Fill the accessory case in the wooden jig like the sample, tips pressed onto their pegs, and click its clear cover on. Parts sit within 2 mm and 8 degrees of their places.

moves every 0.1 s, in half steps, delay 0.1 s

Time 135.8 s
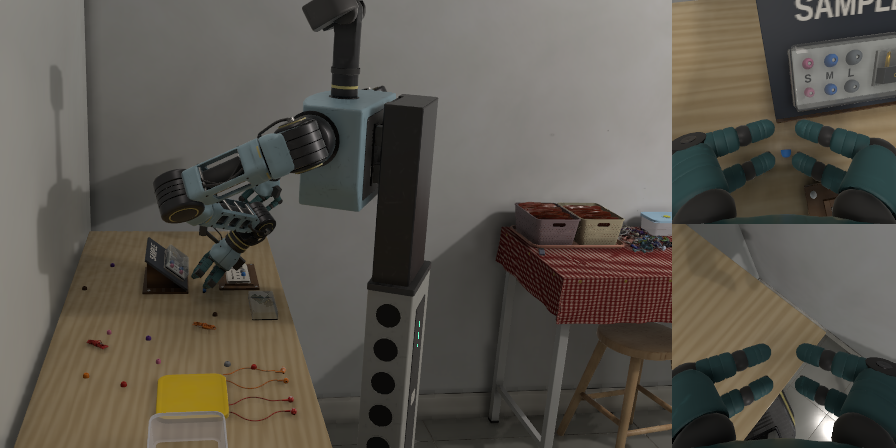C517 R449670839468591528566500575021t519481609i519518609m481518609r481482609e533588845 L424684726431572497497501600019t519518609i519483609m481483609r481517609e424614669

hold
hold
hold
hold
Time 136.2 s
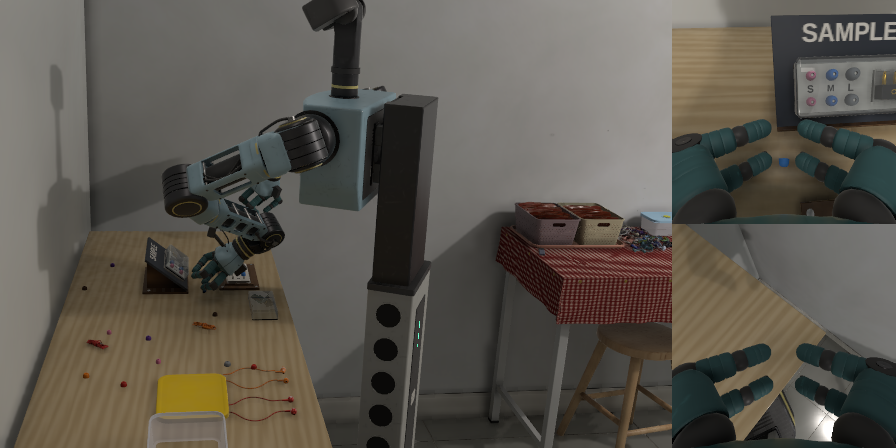C517 R449670839468591528566500575021t519481609i519518609m481518609r481482609e532587845 L423684726422562492490500599022t519519609i519481609m481481609r481519609e425614677

L500498498
L500502498
L498508498e500496508
L497516497e501494515
L498518500e500492518
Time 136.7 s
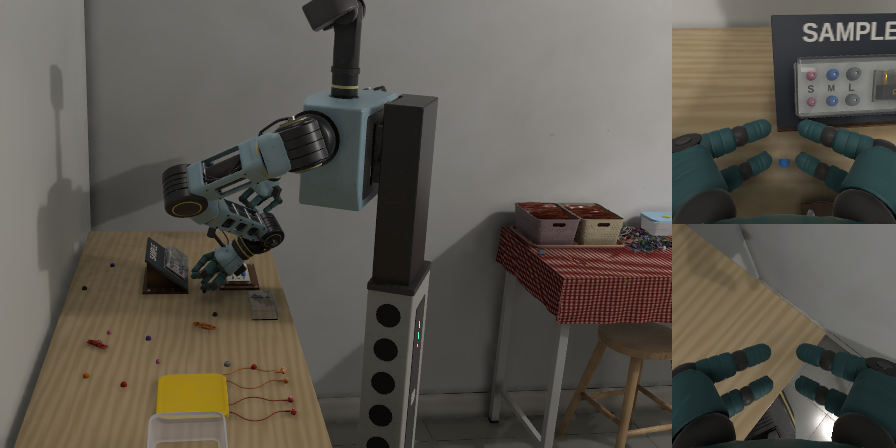C517 R449670839468591528566500575021t519481609i519518609m481518609r481482609e533587845 L422684726422562492490500599022t519519609i519481609m481481609r481519609e425614677

L498516498e500492518
L500510498e501492516
L500506498e499492512
hold
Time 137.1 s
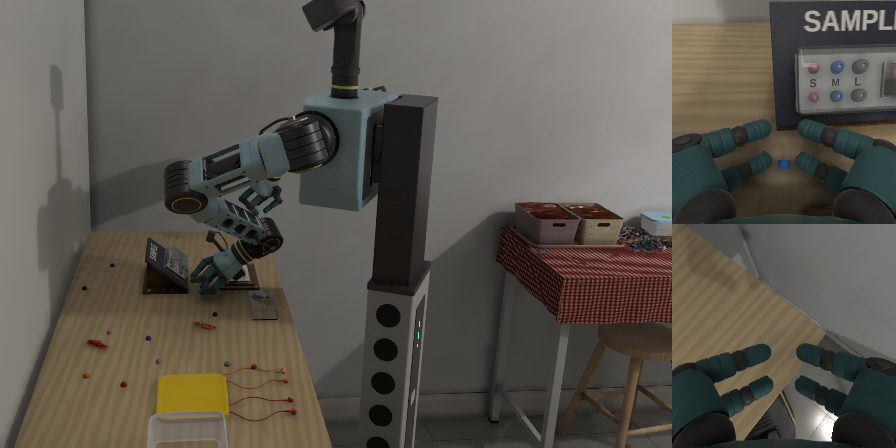C517 R449670839468591528566500575021t519481609i519518609m481518609r481482609e533588845 L422687726421561492490500599022t519519609i519481609m481481609r481519609e425612680

L500502498500500500500
hold
hold
Lt500495500i500505500m500505500r500495500
hold
